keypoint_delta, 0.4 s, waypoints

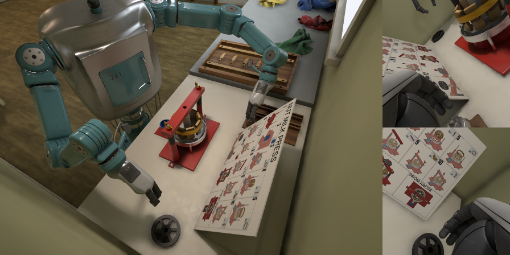R -156 550 215, 0 100 0, 80 0 -61, 33, tips 15 23 125, 21 71 125, 4 71 125. L 212 617 563, 0 100 0, 48 0 88, 41, tips 15 -19 124, 21 -75 126, 4 -76 125. Base. Camera 1482, -5 78 63, 100 6 0

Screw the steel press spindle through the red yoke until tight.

R501500500497501503504501497t500499500m500500500 L500524500502501504498501496t500500500i500500500m500500500 B500501500
